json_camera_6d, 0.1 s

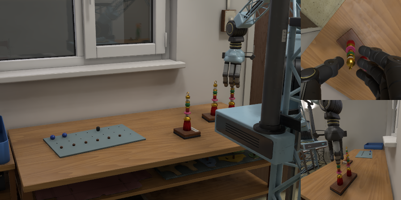R 431 -94 2010, -1 97 26, -41 23 -88, 28, tips 0 -27 176, 30 25 178, 0 25 178, -30 25 178. Base. Camera 629, 0 -97 -26
{"arm": {"position": [0.431, -0.094, 2.010], "rotation": [0.911, 0.113, -0.397, -0.412, 0.232, -0.881], "gripper": 0.028, "thumb": [0.000, -0.027, 0.176], "index": [0.030, 0.025, 0.178], "middle": [0.000, 0.025, 0.178], "ring": [-0.030, 0.025, 0.178]}, "base": [0.000, 0.000, 0.000]}

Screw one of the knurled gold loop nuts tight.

{"arm": {"position": [0.431, -0.093, 2.010], "rotation": [0.999, 0.016, -0.029, -0.032, 0.259, -0.965], "gripper": 0.020, "thumb": [0.000, -0.022, 0.176], "index": [0.030, 0.021, 0.178], "middle": [0.000, 0.020, 0.178], "ring": [-0.030, 0.019, 0.178]}, "base": [0.000, 0.000, 0.000]}
